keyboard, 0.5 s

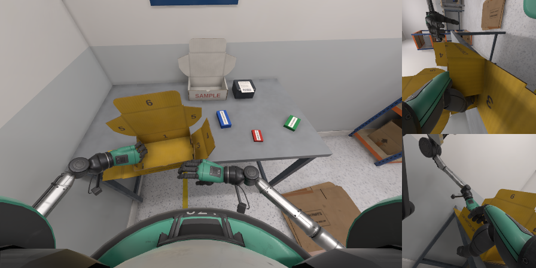R -44 518 172, -68 73 9, -72 -69 10, 75, tips 15 2 125, 21 92 126, 4 92 125, -13 92 122, -28 94 107. L -274 534 307, 3 63 78, -100 0 4, 0, tips 16 -41 123, 20 -55 126, 4 -52 126, -13 -49 122, -28 -49 110. Base. Head 0 52. Camera 1418, 0 80 60, 100 0 0

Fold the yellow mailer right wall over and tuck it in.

R> d109 r16 w29 q6 j2 x1 L> a1 thumb 1 2 2 index 0 -3 1 middle 0 -1 0 little 0 -2 -1
